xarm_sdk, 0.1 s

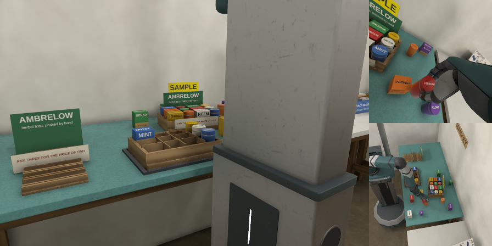R 331 453 169, -1 0 -100, 54 84 0, 40, tips 15 20 124, 21 76 125, 4 75 125. Base. Camera -529 -340 322, 51 82 -25, 85 -53 0
arm.set_servo_cartesian([330.6, 452.6, 168.7, -180.0, -0.4, 147.0])
arm.set_gripper_position(358)
arm.move_thumb(15.4, 19.7, 124.2)
arm.move_index(20.9, 75.6, 124.9)
arm.move_middle(3.6, 74.8, 124.9)
base.move(0.0, 0.0, 0.0)

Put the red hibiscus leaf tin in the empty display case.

arm.set_servo_cartesian([330.3, 452.4, 169.0, -180.0, -0.4, 147.0])
arm.set_gripper_position(230)
arm.move_thumb(15.4, 26.9, 123.1)
arm.move_index(20.7, 71.7, 124.6)
arm.move_middle(3.7, 71.5, 124.1)
base.move(-54.0, 0.2, -0.4)
